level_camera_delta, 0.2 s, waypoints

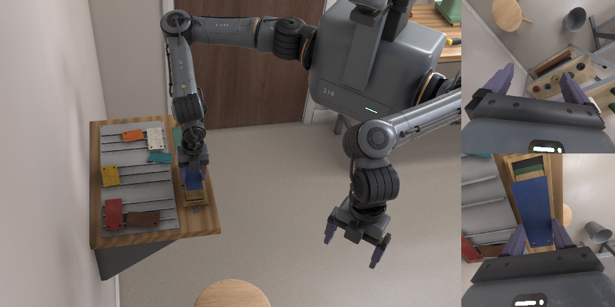R -63 1257 1138, 0 100 0, 98 0 19, 53. L 299 918 640, 0 100 0, 83 0 -56, 94. Base. Camera 1331, 3 71 70, 100 -5 0

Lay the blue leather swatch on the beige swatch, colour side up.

R500506501500500500496 L500500500 B500500500
